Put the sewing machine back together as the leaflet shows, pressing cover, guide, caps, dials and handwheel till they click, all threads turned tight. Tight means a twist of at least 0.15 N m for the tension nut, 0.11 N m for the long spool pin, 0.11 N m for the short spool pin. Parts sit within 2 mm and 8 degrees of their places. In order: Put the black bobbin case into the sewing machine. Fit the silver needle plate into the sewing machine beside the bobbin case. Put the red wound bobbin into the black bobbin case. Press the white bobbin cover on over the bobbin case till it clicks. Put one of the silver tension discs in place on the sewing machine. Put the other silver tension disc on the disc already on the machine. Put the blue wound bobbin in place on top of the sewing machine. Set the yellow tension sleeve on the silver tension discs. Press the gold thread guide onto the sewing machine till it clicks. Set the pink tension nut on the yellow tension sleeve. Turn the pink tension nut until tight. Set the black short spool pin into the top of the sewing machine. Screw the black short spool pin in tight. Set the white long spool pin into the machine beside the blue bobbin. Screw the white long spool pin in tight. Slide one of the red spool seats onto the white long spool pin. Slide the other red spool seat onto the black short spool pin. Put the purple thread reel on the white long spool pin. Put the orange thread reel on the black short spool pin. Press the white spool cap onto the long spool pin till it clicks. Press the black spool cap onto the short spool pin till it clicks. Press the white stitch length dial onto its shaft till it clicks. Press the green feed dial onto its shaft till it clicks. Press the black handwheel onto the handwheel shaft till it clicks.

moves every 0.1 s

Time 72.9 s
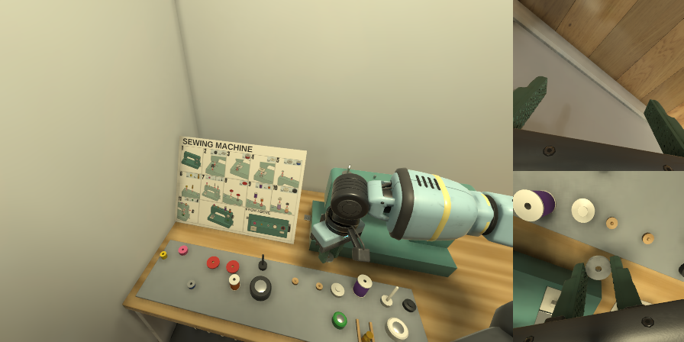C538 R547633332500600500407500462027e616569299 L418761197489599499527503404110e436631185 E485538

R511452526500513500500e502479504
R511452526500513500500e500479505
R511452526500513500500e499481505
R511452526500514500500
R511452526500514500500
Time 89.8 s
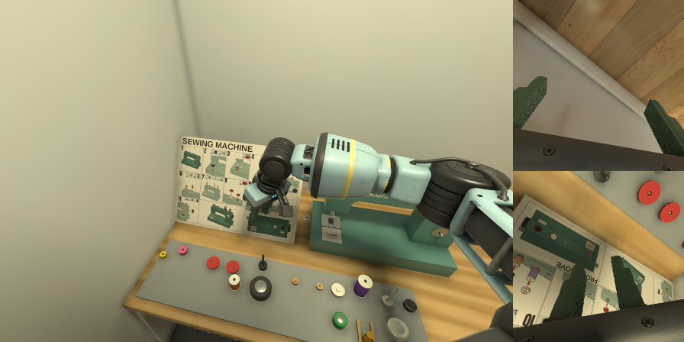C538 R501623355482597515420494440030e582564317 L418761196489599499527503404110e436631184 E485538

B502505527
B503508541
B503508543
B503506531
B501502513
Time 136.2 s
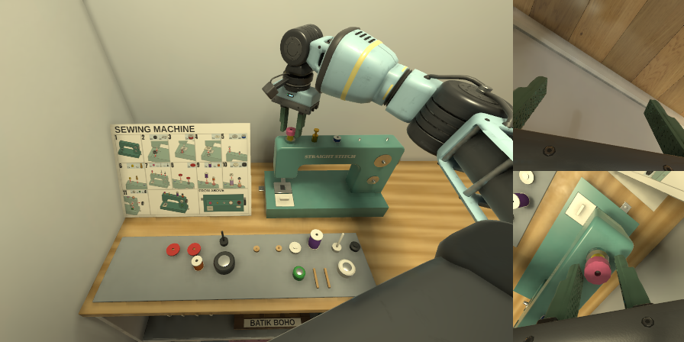C543 R523589381500600500417500555037e577547327 L423759188489599498539503408110e442629178 E478543

R500501500500444500500e500497500
R500501500500444500500
R500499500501445500500
R500500500500445499500
R500500500500444499500e499497500
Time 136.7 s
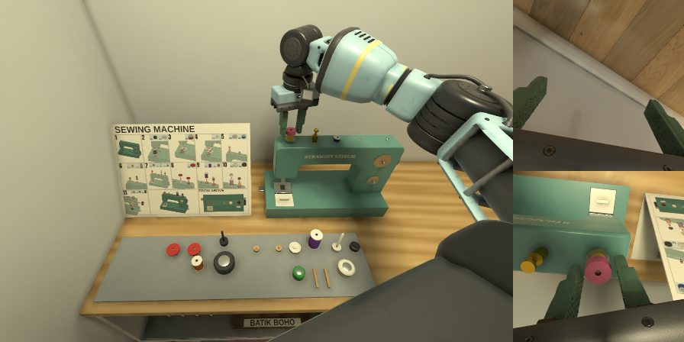C543 R523590381500600500410500457037e577546327 L423759188489599498539503408110e441629179 E478543

R499501500500444500500
R500500500500444500500
R500500500500444500500
R500500500500444500500e501497500
R500500500500444500500
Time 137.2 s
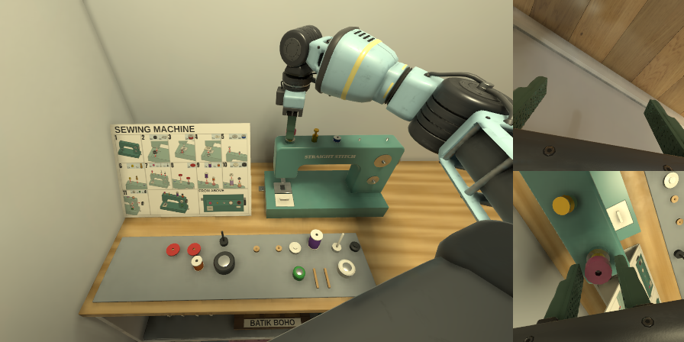C543 R523590381500600500491500400037e577545327 L423759188489599498539503408110e442629178 E478543

R500499500501445500500
R500500500501444500500
R500501500500444500500e500498499
R500500500500444500500
R500499500500445500500
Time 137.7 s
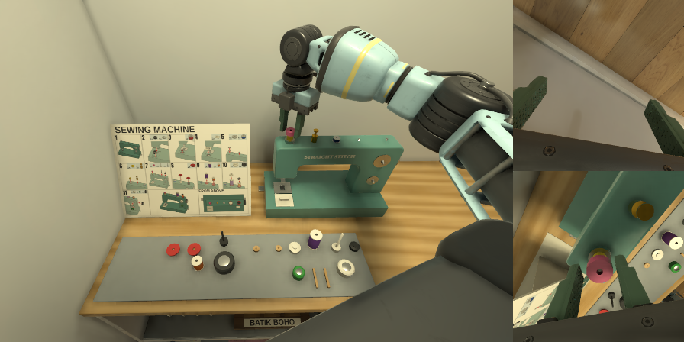C543 R523590382499600500580500441037e577545327 L422759188489599498539503408110e441629180 E478543

R501502499500444499500
R500500500501444500500
R500499500501444500500e502497500
R500500500500445500500
R500499500500448500500
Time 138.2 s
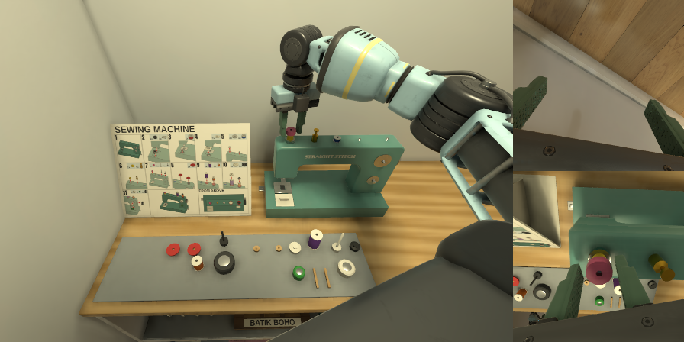C543 R523590381500600500593500537037e578545327 L423759188489599498539503408110e442629179 E478543

R500500500500467500500
hold
R500501500500498500500
R500500500500500500482
hold
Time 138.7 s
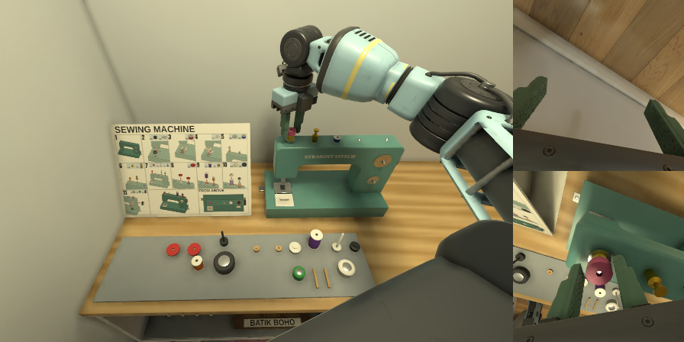C543 R524590381500600500583500555027e578545327 L423759188489599498539503408110e441629179 E478543

hold
hold
R500500500500504500500
R500500500500523500500
R500500500500543500490e500498500
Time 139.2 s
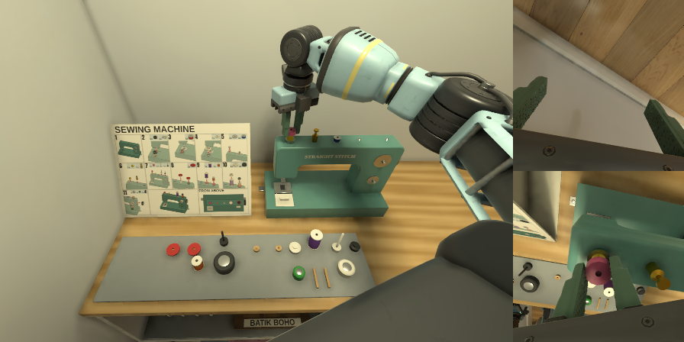C543 R524590381500600500594500535026e578545327 L423759188489599498539503408110e441629179 E478543

R499500500500553500500
R499500500500556500500
R499500500500556500500e500500500
R499500500500555500500
R499500500500555501500
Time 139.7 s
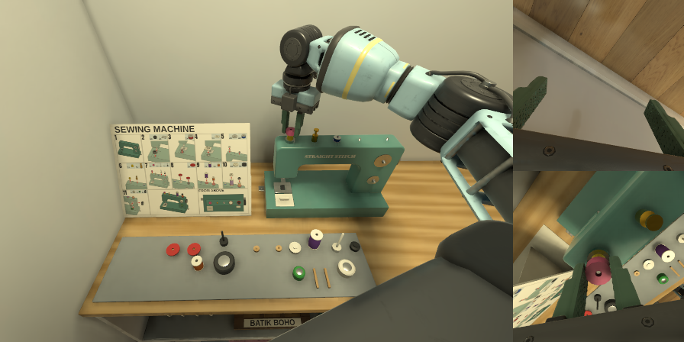C543 R524589381500600500579500439026e577545327 L423759188489599498539503408110e442629178 E478543

R499500500500556501500
R499500500500556501500e500498500
R499500500500556500500
R499500500500556500500
R499499500500556501500
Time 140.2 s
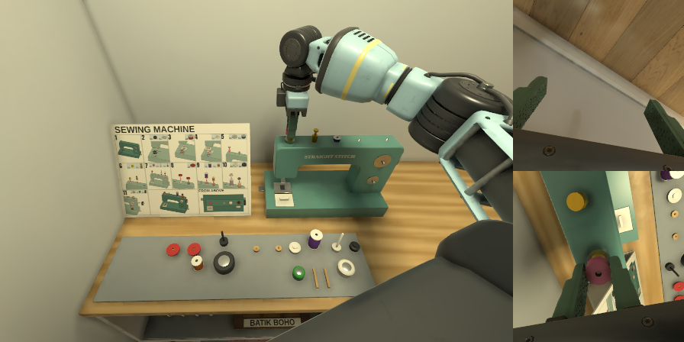C543 R524590381501600500488500401026e577546327 L423759188489599498539503408110e441629179 E478543

R499499500500556501500e500500500
R499499501500556501500
R499499501500556501500
R499499500500556500500e500500500
R499499500500556501500
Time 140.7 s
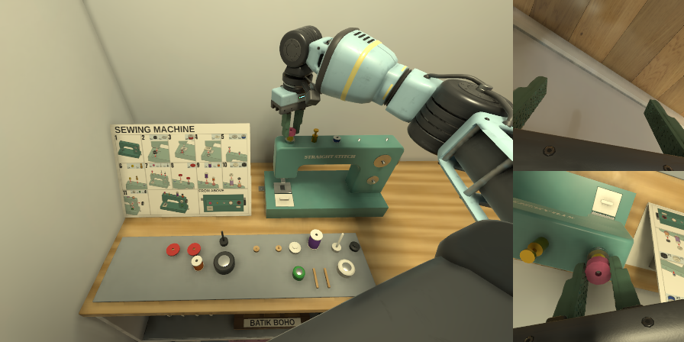C543 R523590381500600500409500460025e577546327 L423759188489599498539503408110e441629179 E478543

R500499500500556501500
R499499500500555501500e500500500
R499499500500555501500
R499499500500556501500
R499499500500556501500e501500500
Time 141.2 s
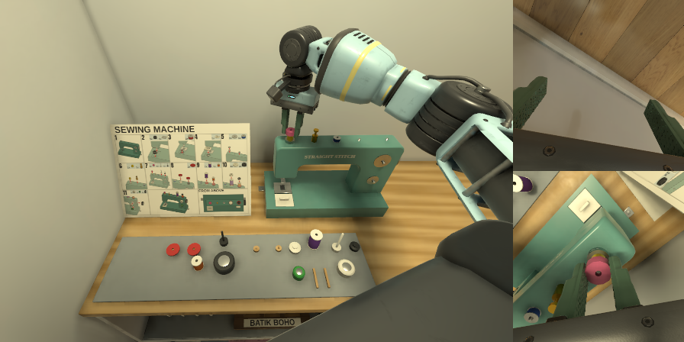C543 R524590381501600500418501557025e577547327 L423759188489599498539503408110e441629179 E478543

R500499500500556501500
R500499500500556501500
R499499500500556501500
R499499500500556501500e501499500
R499499500500556500500
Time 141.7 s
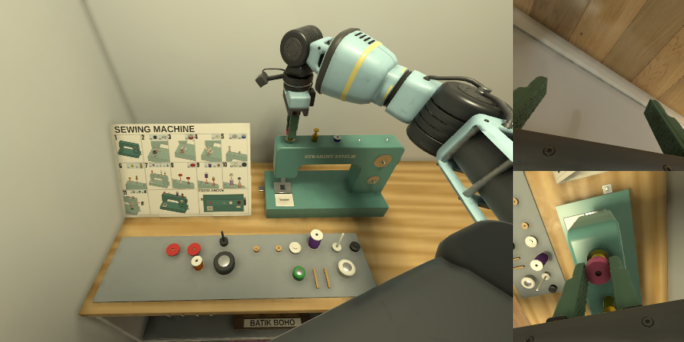C543 R524590381500600500507500600025e577547327 L423759188489599498539503408110e442629178 E478543

R499499500500552500500
R499499500500533500500
hold
R499499500501502500500
hold
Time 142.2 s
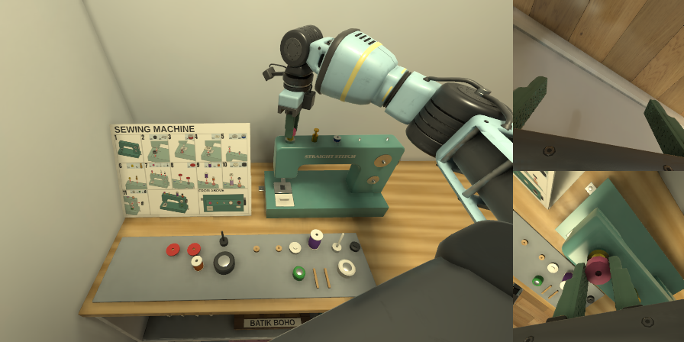C543 R524590381500600500545500589025e577547327 L423759188489599498539503408110e442629178 E478543

hold
R499499500500499500512
hold
hold
hold
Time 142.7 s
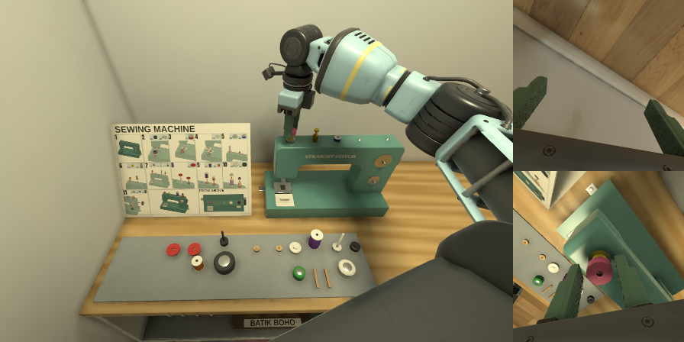C543 R523589381500600500545500589037e577547327 L423759188489599498539503408110e442629178 E478543

R501500501500496500500
R501500501500477500500
R500500500501457500500e501497500
R500501500501447500500
R500500500500445500500
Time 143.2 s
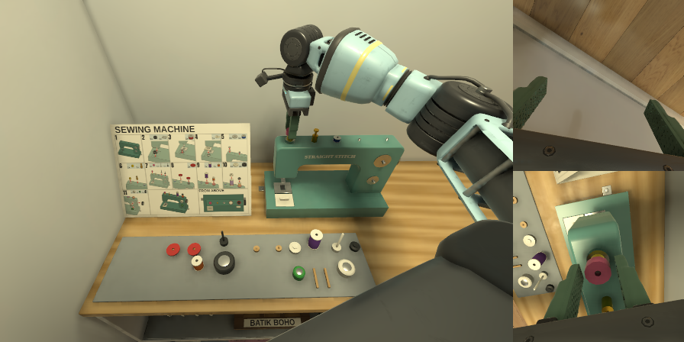C543 R523590381500600501484499599037e577547327 L423759188489599498539503408110e441629179 E478543

R501501500500444499500
R500500500500444500500e500497500
R500500500500444500500
R500499500500444500500
R500500500500444499500
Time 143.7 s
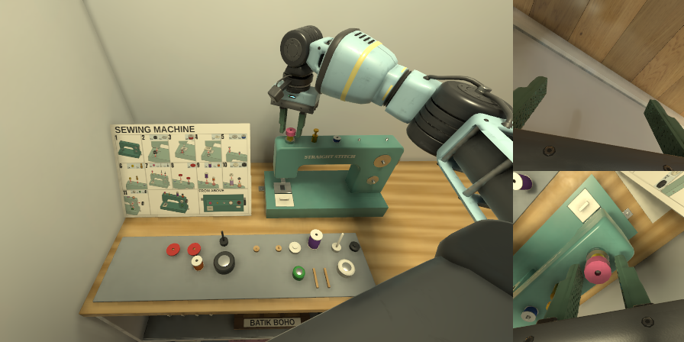C543 R523590381500600500407500536037e577547327 L423759188489599498539502408110e441629179 E478543

R500500500500445499500e500497500
R500500500500445500500
R500500500500444500500
R500499500500444500500
R499500500500444500500e500497500
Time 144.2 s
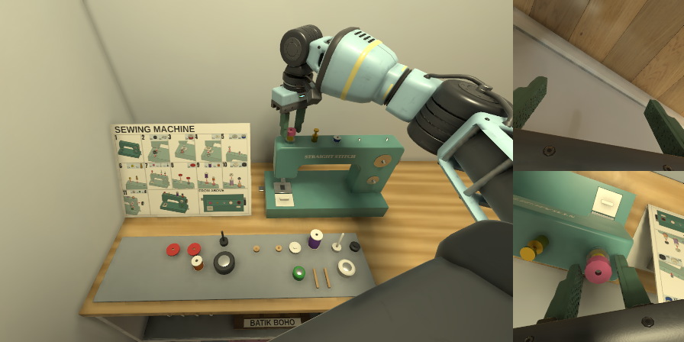C543 R523589381500600500421500439037e577546327 L423759188489599498539503408110e442629178 E478543

R499500500500444500500
R500500500501444500500
R500500500501445500500
R500500500500445500500e500497500
R500500500500444499500
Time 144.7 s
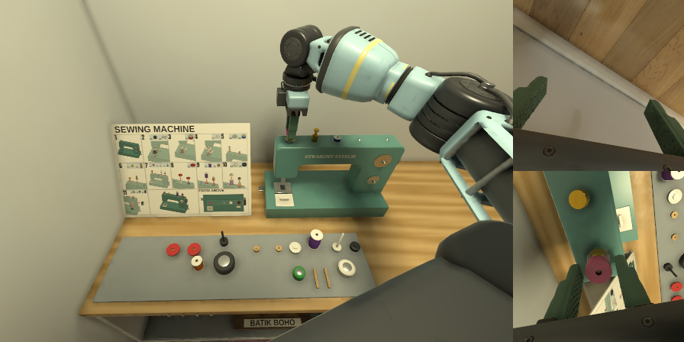C543 R523589381500600500511500401037e577545327 L423759188489599498539503408110e442629178 E478543

R500499500500444499500
R500501499500444500500
R500500500500444500500e501498499
R501500500500444500500
R500499500501444500500
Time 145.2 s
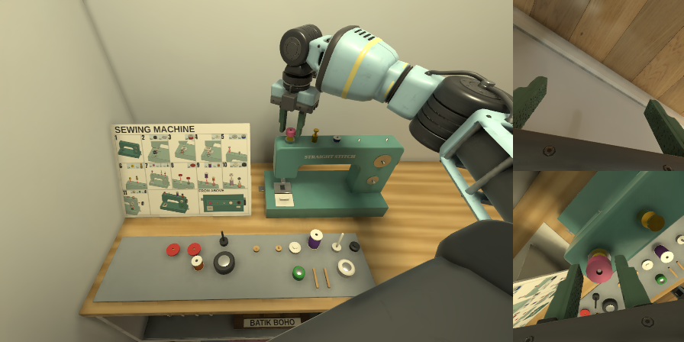C543 R523590381500600500591500458037e577545327 L423759188489599498539503408110e441629179 E478543

R500502500500444500500
R500500500500445500500e500498500
R500500500500445500500
R501499500501448500500
R501500500500467500500
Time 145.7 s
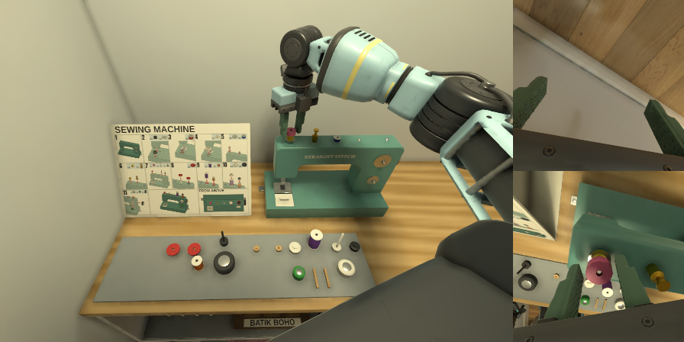C543 R524590381500600500586500551037e578545327 L423759188489599498539502408110e441629179 E478543

R500500500500488500500
R500500500500498500500
R500500500500500500482
hold
hold
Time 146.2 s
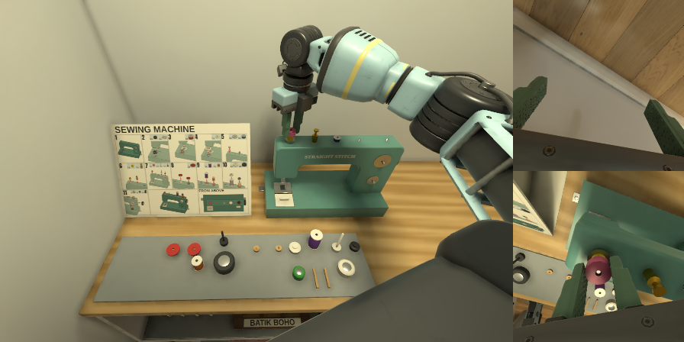C543 R524590381500600500584500555026e578545327 L423759188489599498539503408110e441629179 E478543

hold
R500500500500504500500
R500500500500523500490
R500500500500543500500e500498500
R499500500500553500500
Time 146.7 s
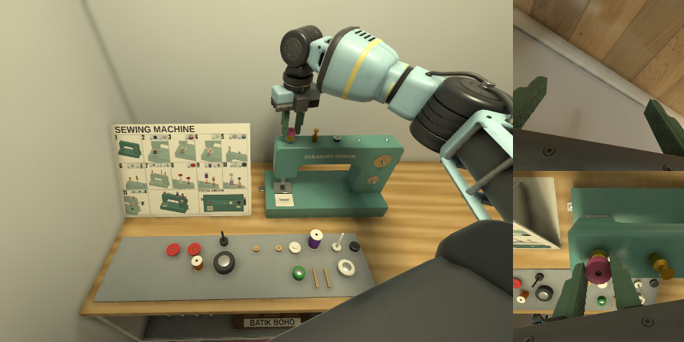C543 R524590381500600500599500516026e578545327 L423759188489599498539503408110e441629179 E478543

R499500500500555500500
R499500500500556500500
R499500500500556500500e500498500
R499500500500556500500
R499500500500556501500
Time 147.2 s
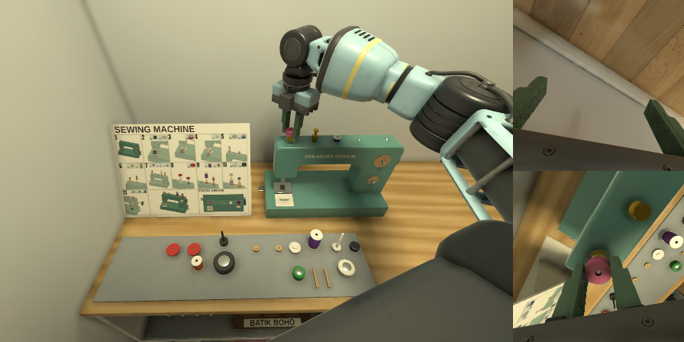C543 R524590381500600500564500423026e577545327 L423759188489599498539503408110e441629179 E478543

R499500500500556501500
R499500500500556501500e500499500
R499500500500556501500
R499500500500556501500
R499500501500555501500
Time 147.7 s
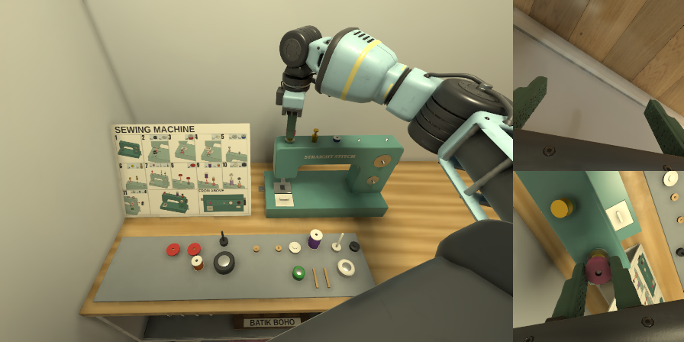C543 R524590381500600500468500405026e577546327 L423759188489599498539502408110e441629179 E478543

R499500501500555501500e500499500
R499500501500556501500
R499500501500556501500
R499500501500556501500
R499499501500556501500e501500500
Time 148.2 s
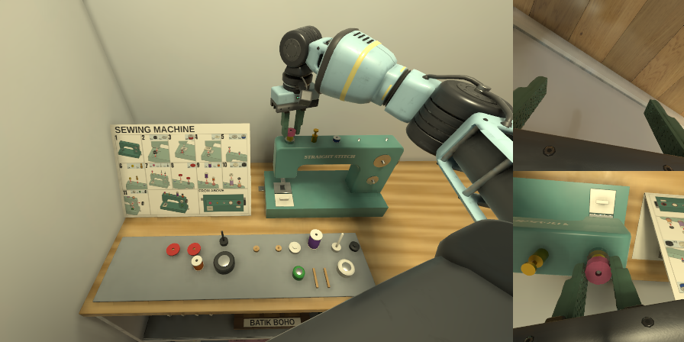C543 R523590381500600500402500479026e577546327 L423759188489599498539503408110e441629179 E478543

R499499501500556501500
R500499501500556500500
R500499501500556501500
R500499501501556501500e501499500
R500499501501556500500
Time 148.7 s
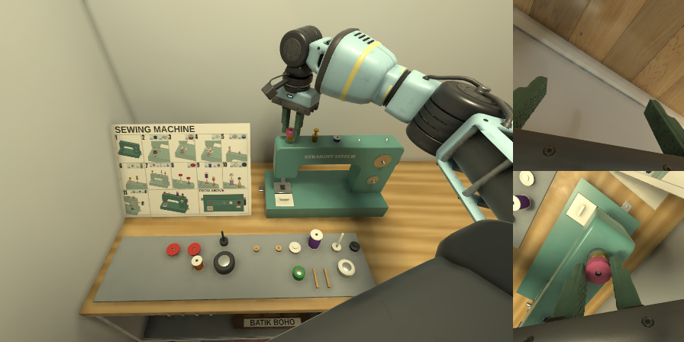C543 R524590381500600500431500573026e577547327 L423759188489599498539503408110e441629179 E478543

R500499501500556500500
R500499500500556501500e501500501
R500499500500556500500
R500499500500556500500
R500499500500552500500
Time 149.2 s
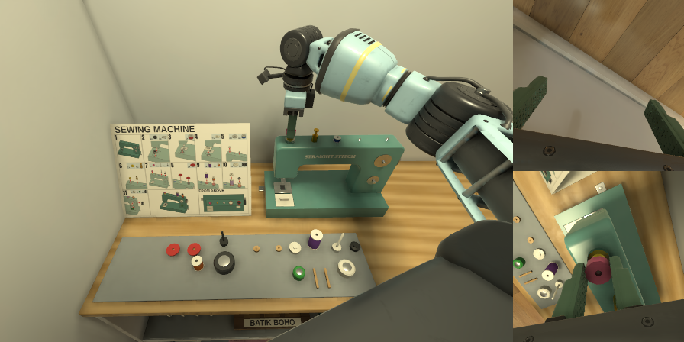C543 R524590381500600500526500596026e577547327 L423759188489599498539503408110e442629179 E478543

R500499500500533500500
hold
R500499500500502500500
hold
R500499500500500500511
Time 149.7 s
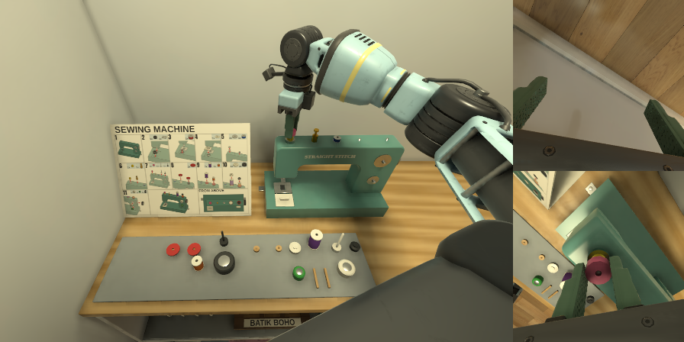C543 R524590381500600500545500589027e577548327 L423759188489599498539503408110e441629179 E478543

hold
hold
hold
R500501500500496500500
R500500500500477500500e501496500
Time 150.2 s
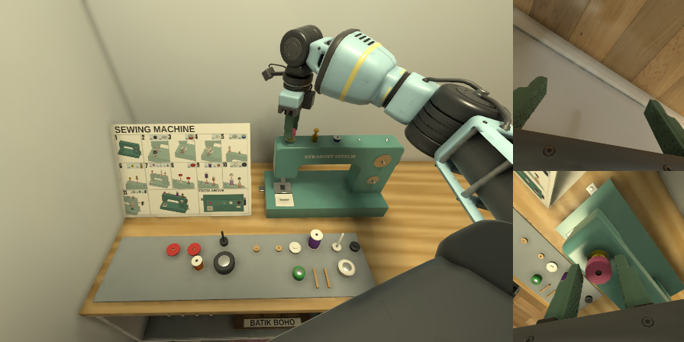C543 R523590381500600500539500592037e577548327 L423759188489599498539503408110e441629179 E478543

R500500500501457500500
R500499500501447500500
R500500500500444500500
R500500500500444499500e499497500
R500501500500444499500
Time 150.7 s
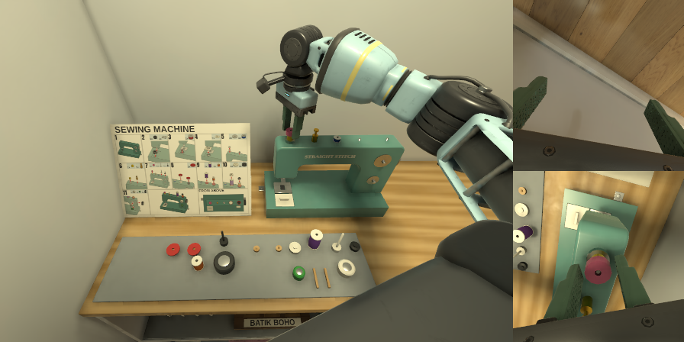C543 R523590381500600501445500584037e577547327 L423759188489599498539503408110e441629179 E478543

R500500500500444500500
R500501500500444500500
R500499500500445500500e500497500
R500500500500444500500
R500500501500444500500
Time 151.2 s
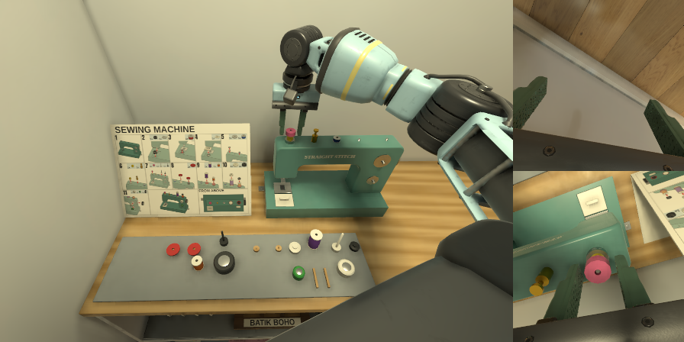C543 R523590381499600500400500496037e577546327 L423759188489599498539503408110e441629179 E478543

R500501500500444499500
R499500500500444499500e499497500
R499499500500444500500
R500499500500445500500
R500499500500445500500
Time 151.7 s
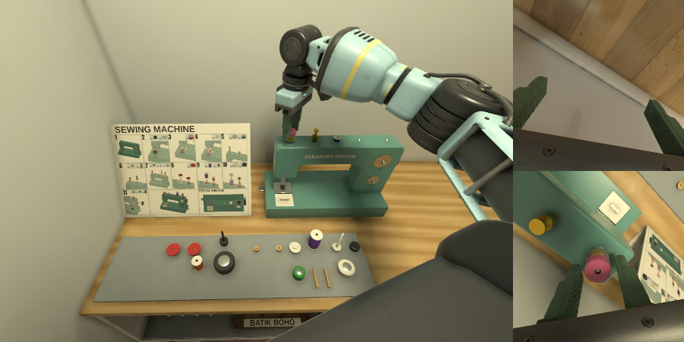C543 R523590381500600500451500413037e577546327 L423759188489599498539503408110e441629179 E478543

R500501500501444500500e502497500
R500500500501444500500
R500499500500444500500
R500500499500444499500
R500501500500444500500
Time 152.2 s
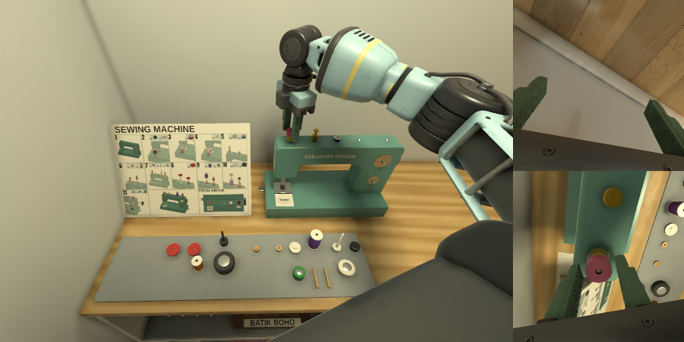C543 R523590381500600500550500413037e577545327 L423759188489599498539503408110e442629178 E478543

R500500500500444500500e501497500
R501500500500445500500
R501499500501445500500
R500500500500444500500
R500500500500444499500e500498499
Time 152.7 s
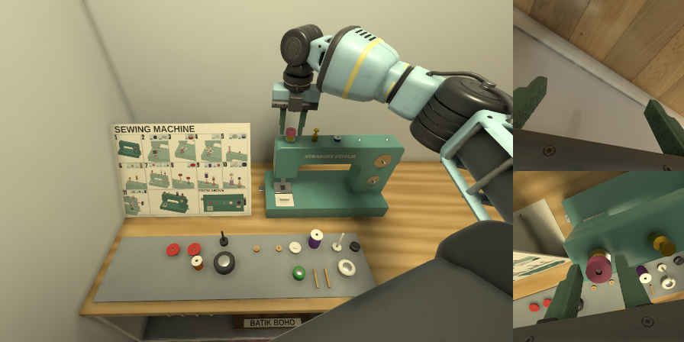C543 R523589381500600500600500498037e578545327 L423759188489599498539503408110e442629178 E478543

R500501500500444500500
R500500500500448500500
R500501500500467500500
hold
R500500500500498500500
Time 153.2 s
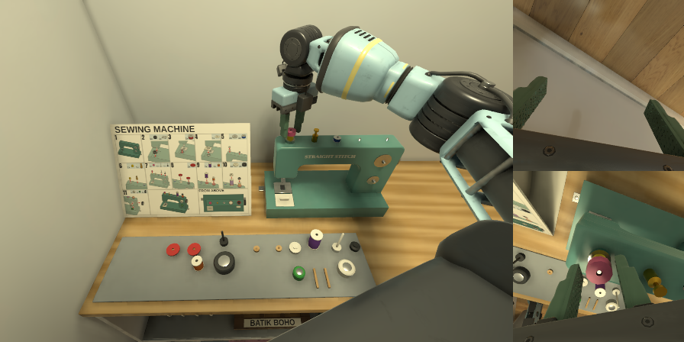C543 R523590381500600500584500555037e577545327 L423759188489599498539503408110e442629178 E478543

R500500500500500500481
hold
hold
hold
R500500500500504500500
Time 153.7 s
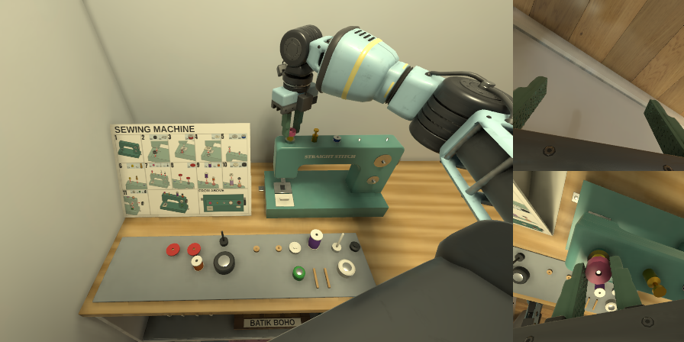C543 R523590381500600500584500555027e577545327 L423759188489599498539503408110e442629178 E478543

R500500500500522500500e500497500
R500500499500541500500
R500500499500551500500
R499500499500553500500
R499500499500554500500e500499500
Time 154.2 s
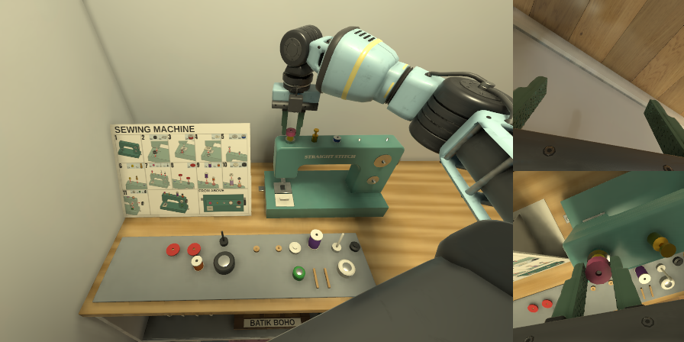C543 R524590381500600500598500478027e577545327 L423759188489599498539503408110e441629179 E478543

R499500500500554501500
R499500500500553501500
R499500500500553501500
R499500500500553501500e500499500
R499500500500553501500
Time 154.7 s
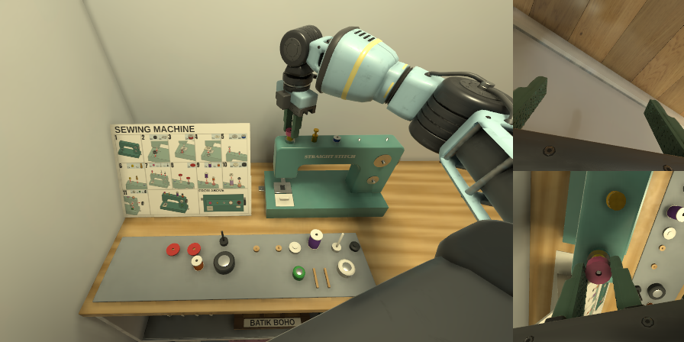C543 R524590381500600500536500407027e577545327 L423759188489599498539503408110e441629179 E478543

R498499500500553501500
R499499500500554500500
R499499500500554500500e500499500
R499499501500553500500
R499499501500553500500
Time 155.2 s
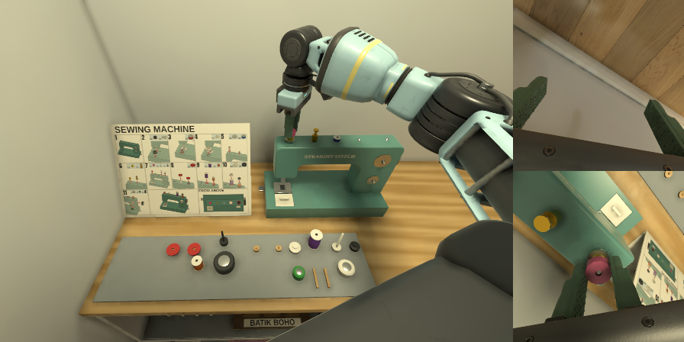C543 R524590381500600500442500418027e577545327 L423759188489599498539503408110e441629179 E478543

R499499501500554501500
R499499501501554501500e501499500
R499499501501554500500
R499499501500553500500
R499499501500553501500
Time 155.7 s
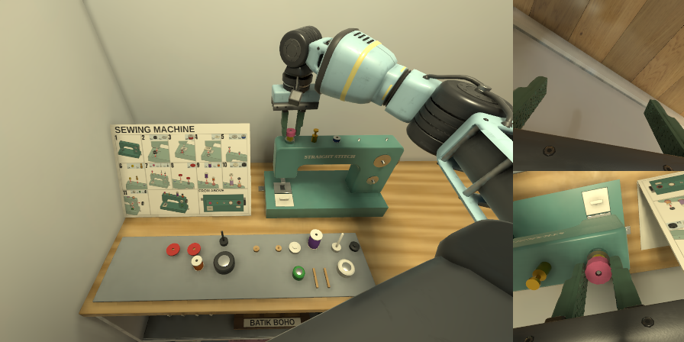C543 R523590381500600500400500503027e577546327 L423759188489599498539503408110e441629179 E478543

R499499501500554500500e501499499
R500499501500554500500
R500499501500553500500
R500499501501553500500
R500499501501554500500e501499500
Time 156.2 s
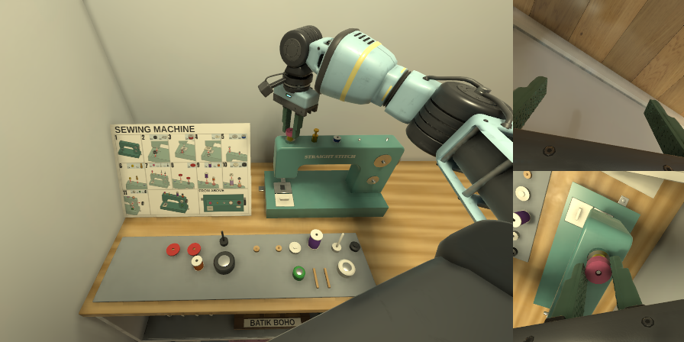C543 R524590381500600500446500584027e577547327 L423759188489599498539503408110e441629179 E478543

R500499500500552501500
R500499500500533501500
R500499500500512500500
hold
hold
R500499500500501500490
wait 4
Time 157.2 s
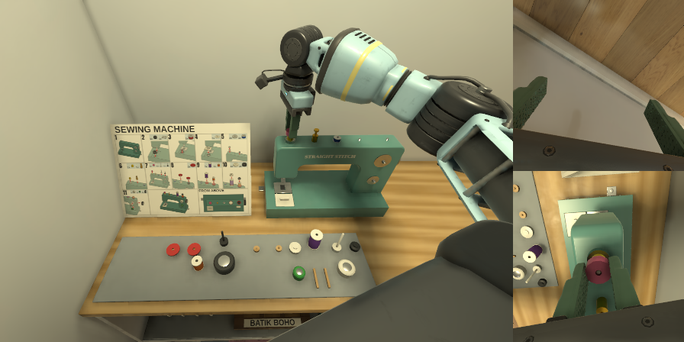C543 R524590381500600500482500598025e577547327 L423759188489599498539503408110e442629178 E478543

R500498500500501500512
hold
hold
hold
R500498500
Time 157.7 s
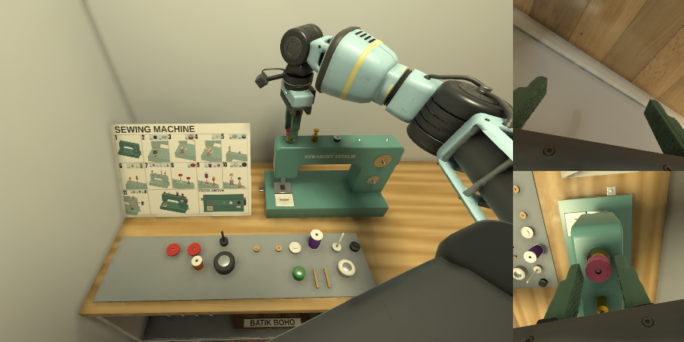C543 R524589381500600500483500598037e577547327 L423759188489599498539503408110e442629178 E478543

R500493500
R498487498500499500500
R495485494500497500500
R490490486500493500500
R484500476500488500500
